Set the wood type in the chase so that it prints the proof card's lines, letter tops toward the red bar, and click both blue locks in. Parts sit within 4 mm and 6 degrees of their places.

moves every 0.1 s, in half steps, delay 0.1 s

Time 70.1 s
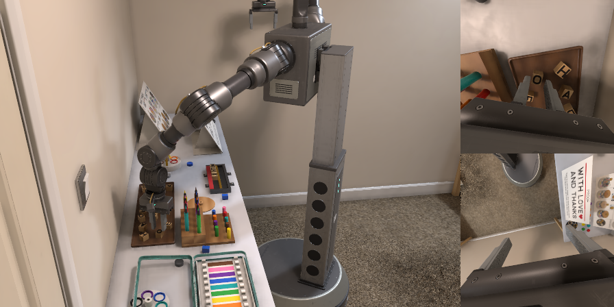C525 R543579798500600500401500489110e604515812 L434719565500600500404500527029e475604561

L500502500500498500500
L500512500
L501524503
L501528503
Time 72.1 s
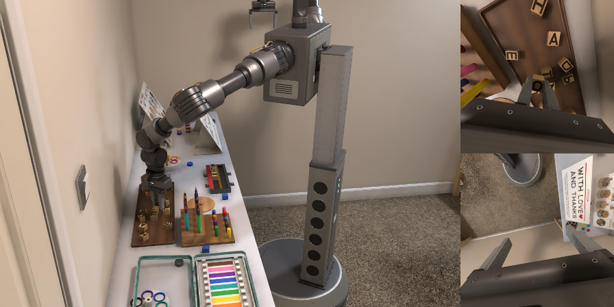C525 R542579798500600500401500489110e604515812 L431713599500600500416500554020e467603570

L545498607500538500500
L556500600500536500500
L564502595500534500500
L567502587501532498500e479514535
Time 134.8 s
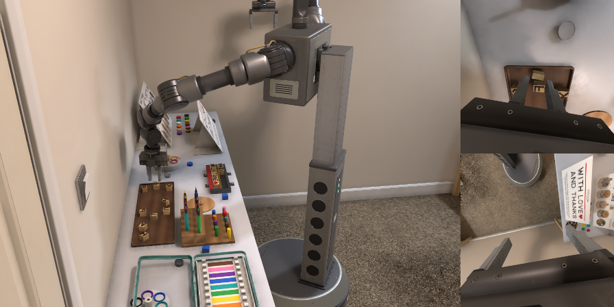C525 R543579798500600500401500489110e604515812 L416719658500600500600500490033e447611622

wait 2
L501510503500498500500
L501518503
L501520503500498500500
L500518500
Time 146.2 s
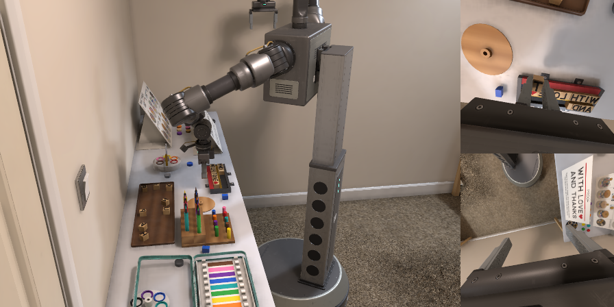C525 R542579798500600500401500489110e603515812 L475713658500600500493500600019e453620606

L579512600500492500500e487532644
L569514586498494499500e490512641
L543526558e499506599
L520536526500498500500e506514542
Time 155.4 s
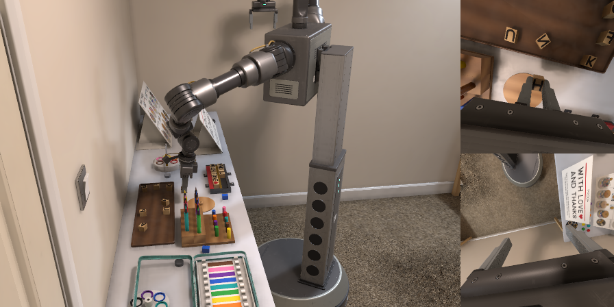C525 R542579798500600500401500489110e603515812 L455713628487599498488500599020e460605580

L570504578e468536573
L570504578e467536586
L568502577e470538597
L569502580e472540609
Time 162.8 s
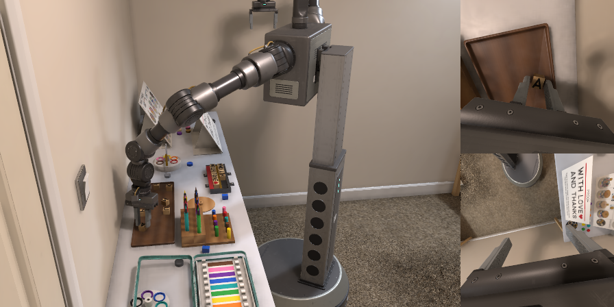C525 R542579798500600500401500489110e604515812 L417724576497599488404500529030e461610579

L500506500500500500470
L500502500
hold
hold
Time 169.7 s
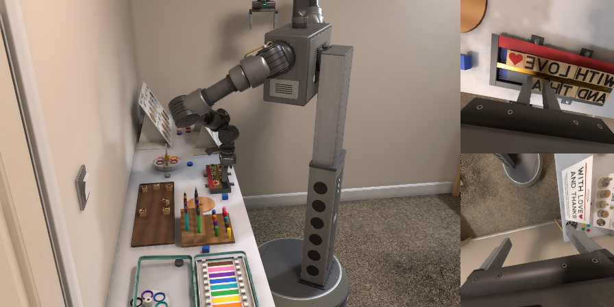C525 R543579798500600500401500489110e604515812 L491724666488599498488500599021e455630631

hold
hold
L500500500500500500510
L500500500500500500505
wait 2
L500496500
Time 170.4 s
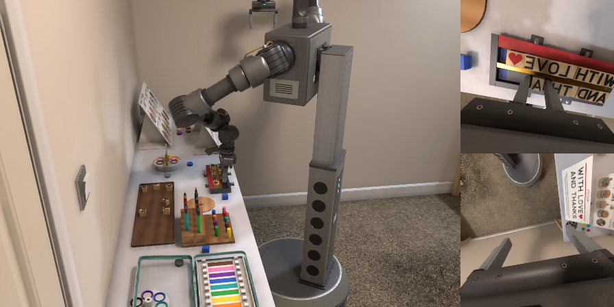C525 R543579798500600500401500489110e604515812 L491724666488599498488500599026e455630631

L500488500
L499476497
L495462496500502500500
L480458484500508500500
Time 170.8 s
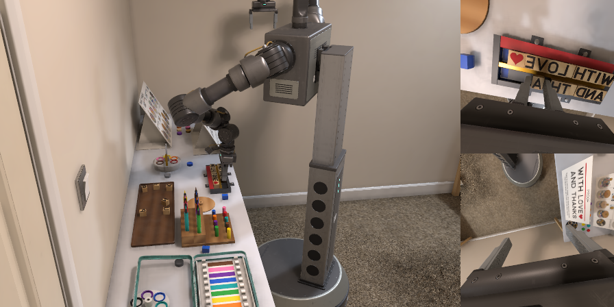C525 R543579798500600500401500489110e604515812 L491721665488599498488500599026e453627631

L453468464499518497500
L427480442499526496503
L410486430500530494500
L407488427500532494500e509438367
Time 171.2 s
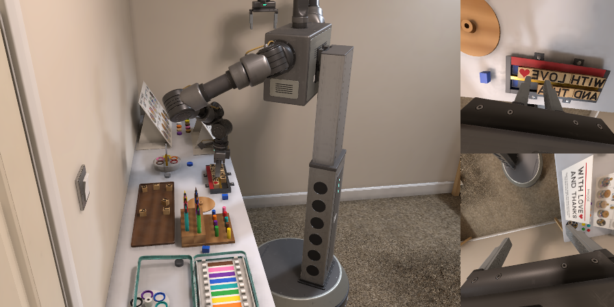C525 R543579798500600500401500489110e604515812 L480714657490599499502501600029e451617610

L406490429500532494500e515440386
L408494429500534494500e521450405
L410498432499534496500e520460424
L408502431499534496500
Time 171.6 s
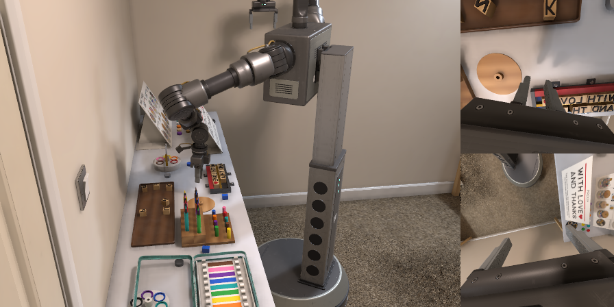C525 R543579798500600500401500489110e604515812 L460713642495600501525500597029e454606590

L407508427498532495500
L409510428498532495500
L415512434499530497500
L426514444499526497500
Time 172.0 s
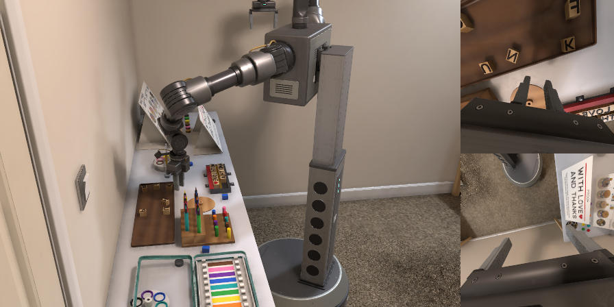C525 R542579797500600500401500489110e604515812 L441715627499600501547500588029e457603584

L452518462499518497500
L475520481498510499500
L490516492
hold
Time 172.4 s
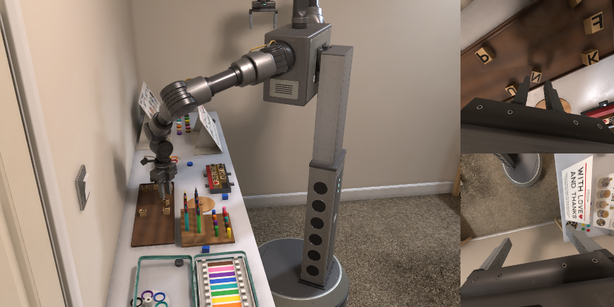C525 R542579798500600500401500489110e604515812 L432718620500600500557500582029e456604586

hold
hold
hold
L500512500
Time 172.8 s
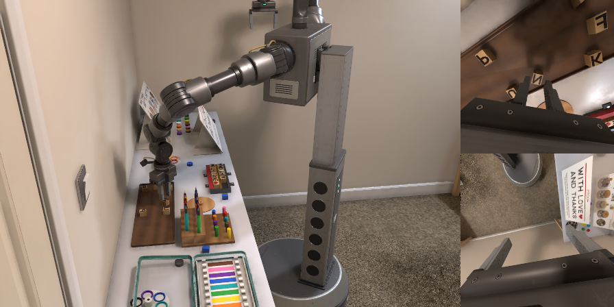C525 R543579798500600500401500489110e604515812 L432719620500600500557500582029e456604586

L499524497500498500500
L501530498
L500526500
L500518500
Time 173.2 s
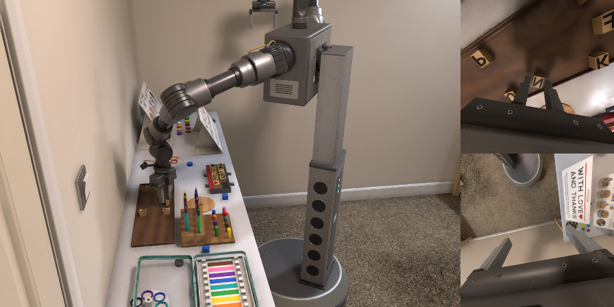C525 R542579798500600500401500489110e604515812 L432724620500600500556500583029e456608588

L500508500500500500471
L500502500
hold
hold
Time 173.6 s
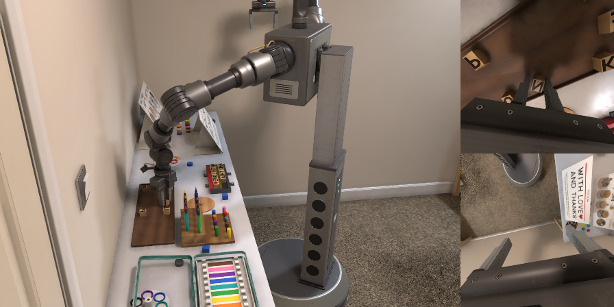C525 R543579798500600500401500489110e604515812 L432725620500600500556500583021e456609588

hold
hold
L500496500
L502476501e498480493
L506456502500498500500e499466485
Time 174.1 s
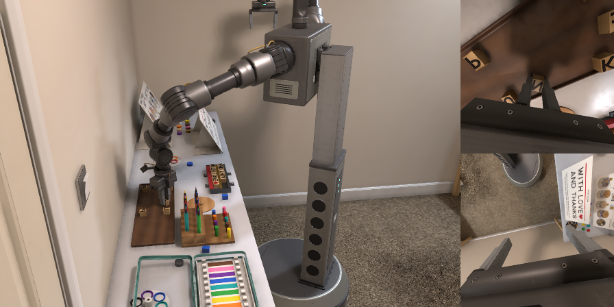C525 R542579798500600500401500489110e604515812 L432725620500600500556500583020e456607588

L524446515500490500500
L553448531500482500500
L578464549500474500500
L595478561500468500500
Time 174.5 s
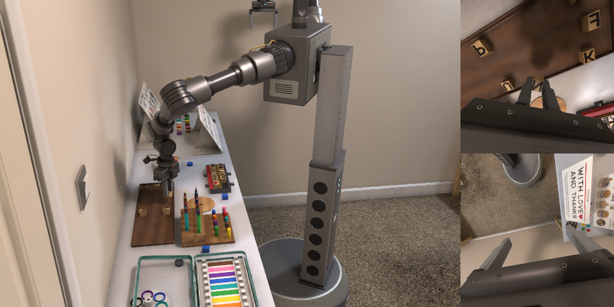C525 R542579797500600500401500489110e603515812 L439714624499600500548501588020e457602584

L603490564501466498500
L604494566501466498500
L604500565501464498500e483528549
L604502565500464500500
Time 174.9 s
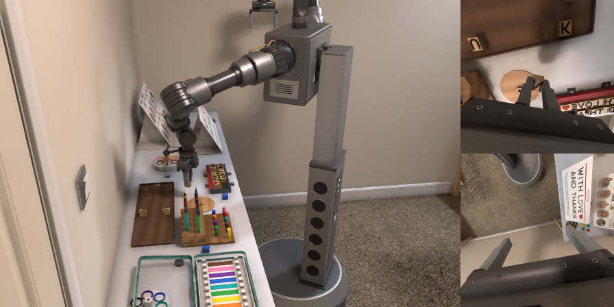C525 R543579798500600500401500489110e603515812 L460712638500600500525500597020e455607590

L606506565500464500500
L604510565500464500500
L596514559501466498500
L586518552501470498500
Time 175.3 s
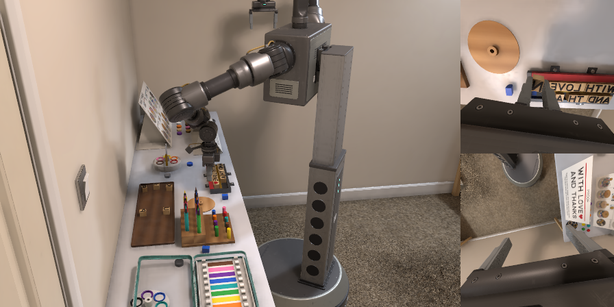C525 R543579798500600500401500489110e603515812 L482713651499600500500500600020e452617607

L556528533498482499500
L524536515498492499500e508532531
L507528505e506516506
Le503504499
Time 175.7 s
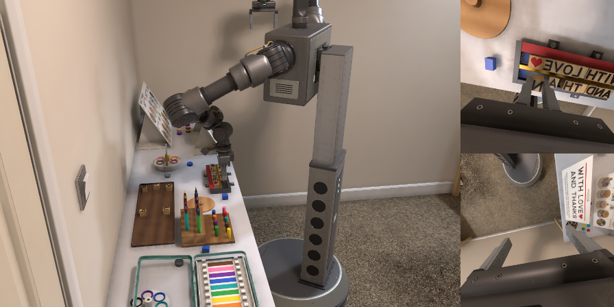C525 R543579798500600500401500489110e604515812 L492719657500600499488501599020e453625615

hold
hold
L500500500
hold
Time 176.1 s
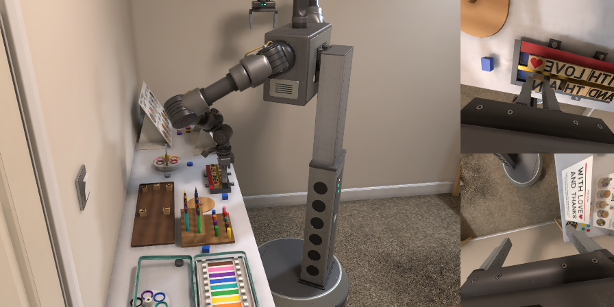C525 R543579798500600500401500489110e603515812 L492720657500600499488501599020e453625615

hold
hold
L500502500
L502504501
L501508503
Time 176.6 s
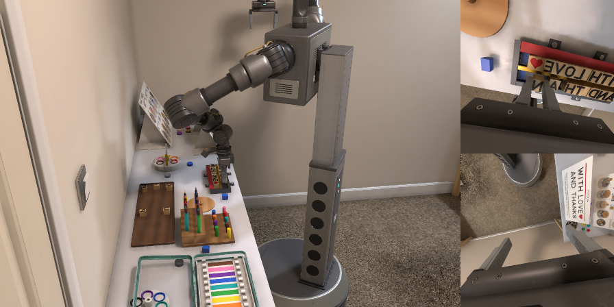C525 R543579798500600500401500489110e603515812 L492721657500600499488501599020e453625615

L499510502
L500510500
L500510500
L499508502
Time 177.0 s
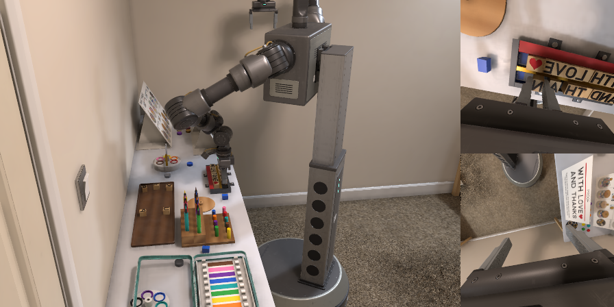C525 R543579798500600500401500489110e603515812 L492723657500600499488501599020e454626615

L499506508
L500506511
L500504513
L498504512
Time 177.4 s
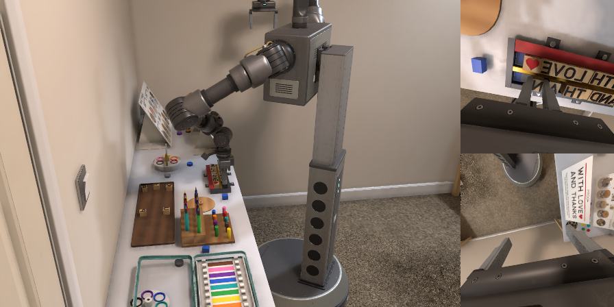C525 R543579798500600500401500489110e603515812 L492724659500600499488501599020e454627617

L499502510
hold
hold
hold
L500500500500500500510
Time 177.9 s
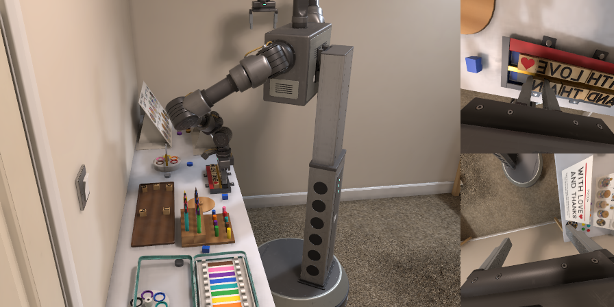C525 R543579798500600500401500489110e603515812 L492724660500600499488501599020e454628618

L500500500500500500505
hold
hold
L501496498
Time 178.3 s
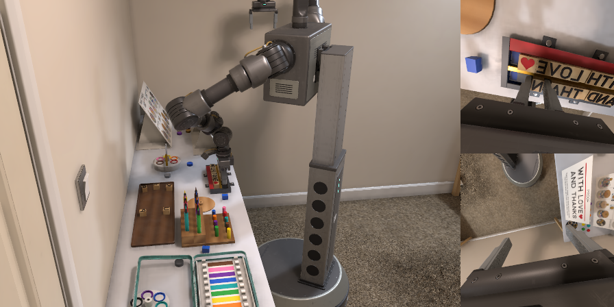C525 R543579798500600500401500489110e603515812 L492724660500600499488501599025e454628618

L501488498
L497474497
L492460497
L472456496
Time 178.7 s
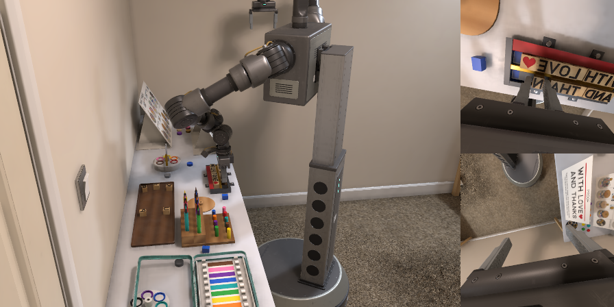C525 R543579798500600500401500489110e603515812 L491719660500600500488501599025e453625618

L438468491500502500500
L409482483500502500504
L395488480500504500500e491450448
L390492480e493454459
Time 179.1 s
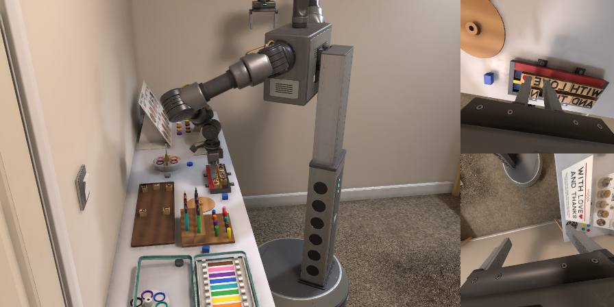C525 R543579798500600500401500489110e604515812 L474714657500600500490500599029e450615609

L390496480500504500500e497464467
L394498482e498472476
L393502484
L396506482499502502500
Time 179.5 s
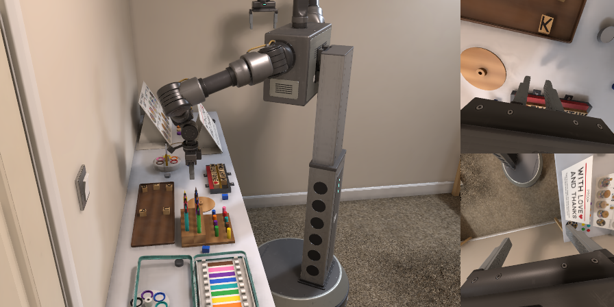C525 R543579798500600500401500489110e604515812 L452714653501600499492501600029e450609604

L398510483501504503500
L412514484502504501500
L439522487500502500500
L468522495
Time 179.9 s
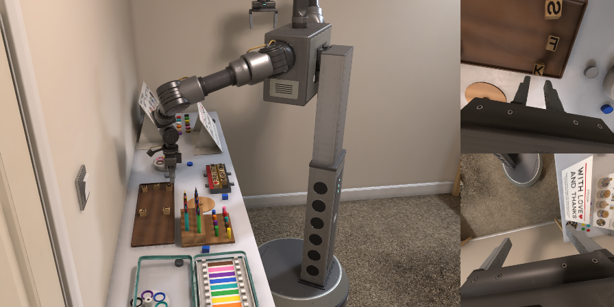C525 R542579797500600500401500489110e604515812 L434717650501600500494500600029e449609606

L488514498
hold
hold
hold
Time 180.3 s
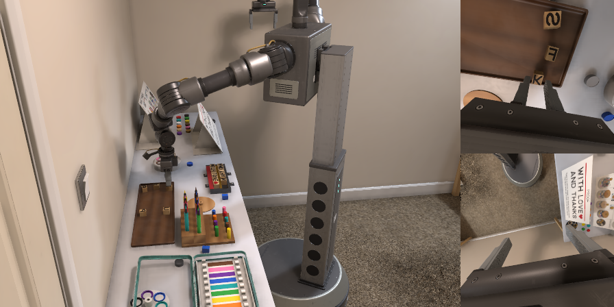C525 R543579798500600500401500489110e603515812 L432719650500600500494500600029e449610607

hold
hold
L500512500
L500524500500502500500
L502530501
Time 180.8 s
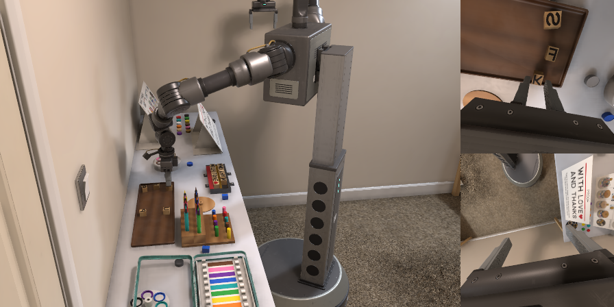C525 R543579798500600500401500489110e603515812 L432721650500600500494500600029e449611608

L500526500
L500518500
L500508500500500500471
hold
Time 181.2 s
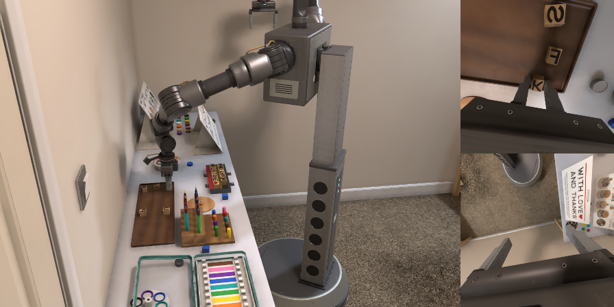C525 R542579798500600500401500489110e603515812 L432725650500600500495500600029e450614609

hold
hold
L500496500
L500476500
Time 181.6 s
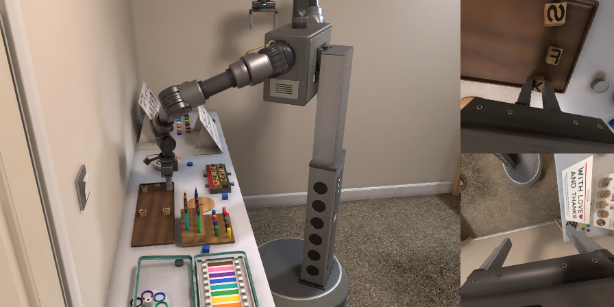C525 R543579798500600500401500489110e603515812 L432725650500600500495500600020e450614609

L503454499500504500500
L517446500500524500500
L534454499500548500500e493460483
L550470503500570500500
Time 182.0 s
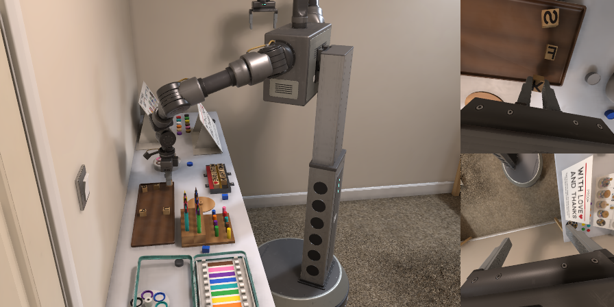C525 R542579798500600500401500489110e603515812 L434717650500600500507500600020e449607605

L556484503500582500500
L559492502501586498500
L559494502501586498500
L561496502500586500500
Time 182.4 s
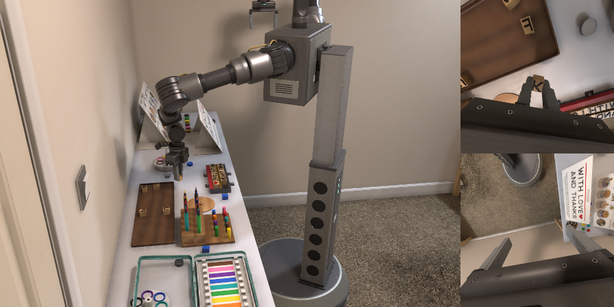C525 R543579798500600500401500489110e603515812 L446713650500600500561500580020e448604603

L561496502500588500500e494488511
L559496502498588499500e493492513
L559496502498588499500e501510503
L561500500501586498500e505518498
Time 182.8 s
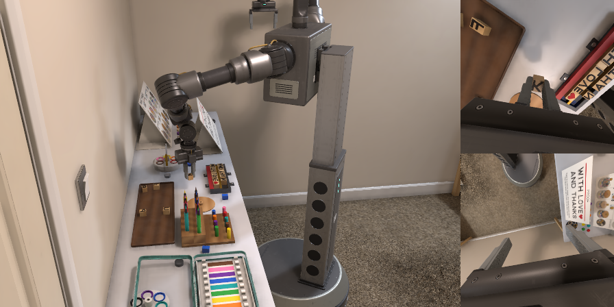C525 R543579798500600500401500489110e604515812 L458712651499600499596501527020e448603605

L559502502501584498500
L559502502500586500500
L559502502500586500500e506526508
L561504502501588498500e508530507
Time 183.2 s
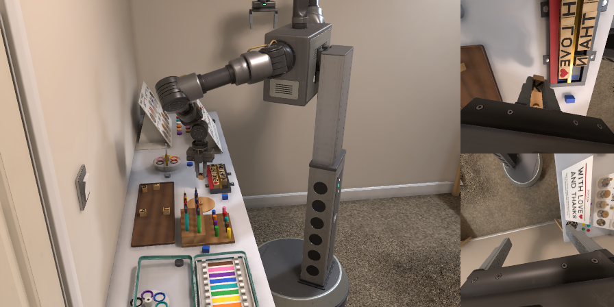C525 R542579797500600500401500489110e603515812 L471713651500600500594500466020e448607607

L559506502500586500500
L559506502500586500500
L559508502500586500500
L556508503500582500500
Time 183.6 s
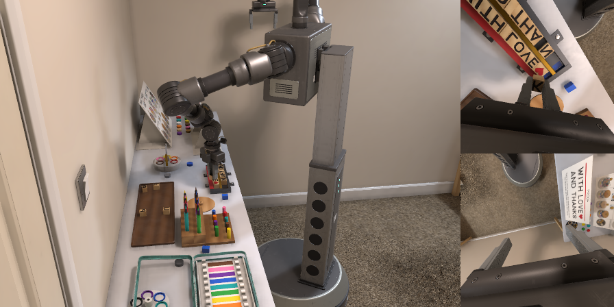C525 R543579798500600500401500489110e603515812 L483714651500600500556500417020e449612611

L551512501500574500500
L534524499498550499500e515542505
L517534500500526500500
L504526499
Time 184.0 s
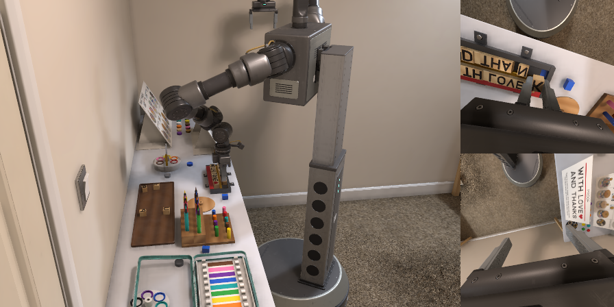C525 R543579798500600500401500489110e603515812 L492718652500600499514499401020e451620613

L500512500500502500500
hold
hold
hold
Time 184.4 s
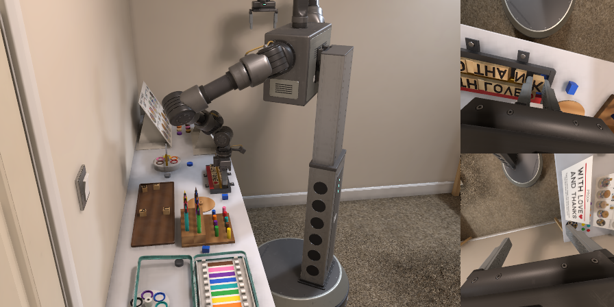C525 R542579797500600500401500489110e603515812 L492720652500600499512499401020e452621613

hold
hold
hold
L500502500
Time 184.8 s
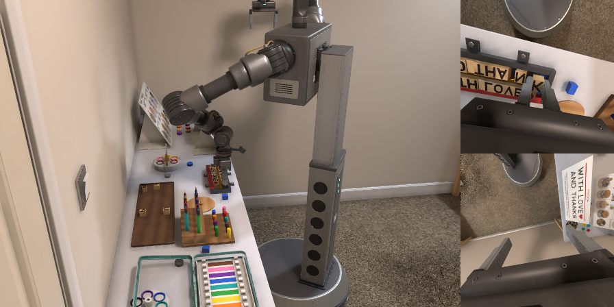C525 R543579798500600500401500489110e603515812 L492720652500600499512499401020e452621613

L501506503
L502510501
L500512500
L500512500
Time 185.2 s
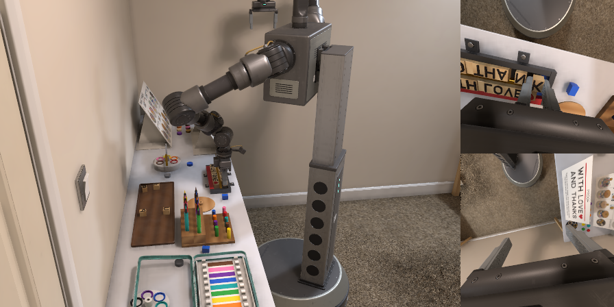C525 R543579798500600500401500489110e603515812 L492722652500600499512499401020e452622613

L501510503
L500506506
L499504510
L498504512
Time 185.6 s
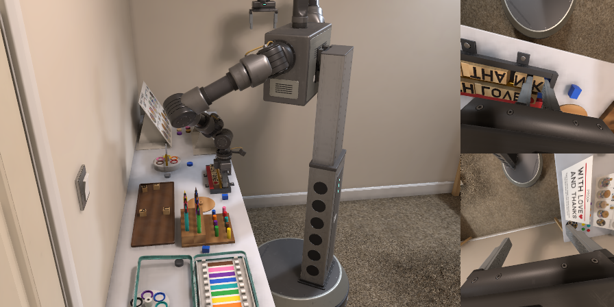C525 R542579797500600500401500489110e603515812 L492724653500600499512499401020e453623614

L499504510
L499504510
hold
hold
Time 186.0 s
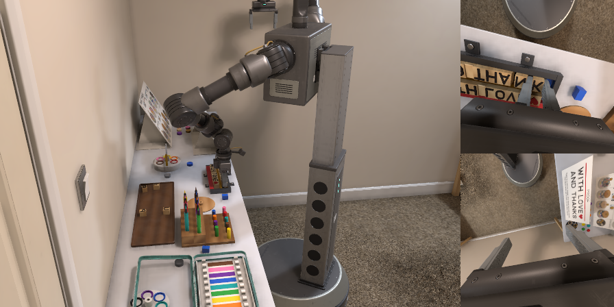C525 R543579798500600500401500489110e603515812 L492724655500600499512499401020e453624616

L500500500500500500510
L500500500500500500505
hold
hold
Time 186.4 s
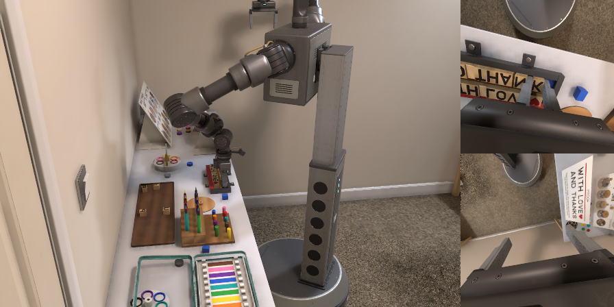C525 R543579798500600500401500489110e603515812 L492725655500600499512499401025e453624616

hold
L500494500
L501484498
L501478498
L501476498
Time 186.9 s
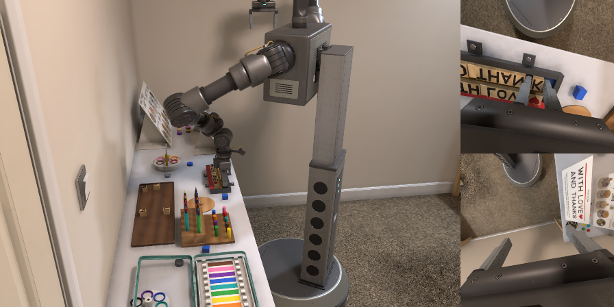C525 R542579798500600500401500489110e603515812 L492722655500600500512500401025e452622616

L504482478
L508490448
L507504443
L505516468
